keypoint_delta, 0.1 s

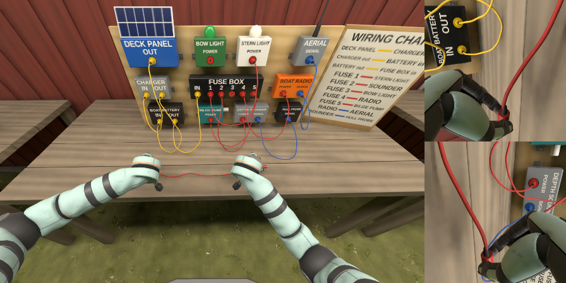R 199 505 374, 69 72 9, -13 0 99, 3, tips 12 28 104, 13 50 105, 6 38 53. L -290 499 367, -69 71 9, -13 0 -99, 2, tips 13 -28 104, 14 -50 106, 6 -36 56. Base. Head 0 36. Camera 561, 0 70 72, 100 0 0

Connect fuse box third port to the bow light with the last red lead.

R498476485499500523495500513t501508498i501492498m500500500 L517460485504502522507502513t501491497i501509497m500500498 B500500500 E499499
